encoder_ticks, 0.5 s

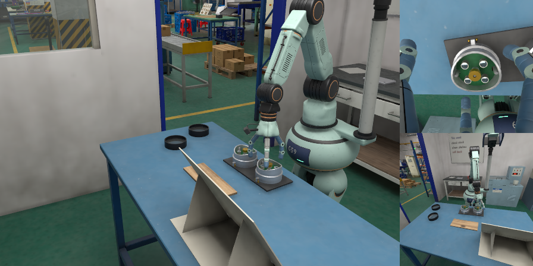R joints -15 17 128 11 23 132, 380 126 114, 9 12 -99, -61 -78 -15, 128, tips 0 -84 147, 58 32 148, -58 32 148. Torso joints 312. Base. Camera 1201 1089 749, -44 -81 -39, -88 48 0
1883,2246,3504,2175,2315,3554,128,0,-84,147,58,32,148,-58,32,148,312,0,0,2048

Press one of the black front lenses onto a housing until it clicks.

1983,2283,3428,2075,2412,3481,134,0,-82,147,63,35,147,-63,35,147,312,0,0,2048
